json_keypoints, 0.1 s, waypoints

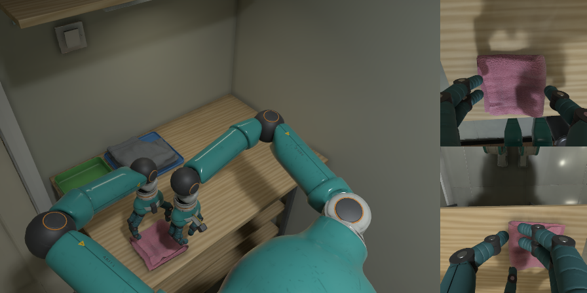R 381 27 907, 2 -1 -100, -9 100 -1, 12, tips 0 -15 146, 12 14 146, -12 14 147. L 488 82 877, -3 0 -100, -7 -100 0, 87, tips 0 53 146, 12 -51 147, -12 -51 147. Base. Camera -142 356 1820, 57 -47 -67, -61 -79 4
{"right": {"points": [379.1, 28.5, 1027.0, 382.4, 11.4, 907.2, 379.5, 43.5, 906.9], "thumb": [0.0, -15.4, 145.6], "index": [11.5, 13.7, 146.5], "middle": [-11.5, 14.0, 146.8]}, "left": {"points": [491.5, 82.6, 997.0, 484.1, 28.8, 877.3, 491.3, 135.8, 876.8], "thumb": [0.0, 52.9, 145.7], "index": [11.5, -51.2, 146.9], "middle": [-11.5, -51.5, 146.7]}, "base": [0.0, 0.0, 0.000]}

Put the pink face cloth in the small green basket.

{"right": {"points": [370.1, -6.2, 1042.5, 373.0, -23.6, 922.7, 368.5, 7.9, 922.3], "thumb": [0.0, -14.6, 144.7], "index": [11.5, 13.3, 146.4], "middle": [-11.5, 13.8, 146.9]}, "left": {"points": [482.6, 81.3, 994.7, 474.4, 27.5, 875.1, 482.2, 134.3, 874.4], "thumb": [0.0, 53.2, 145.7], "index": [11.5, -51.6, 146.8], "middle": [-11.5, -51.9, 146.7]}, "base": [-0.4, 0.1, 0.000]}
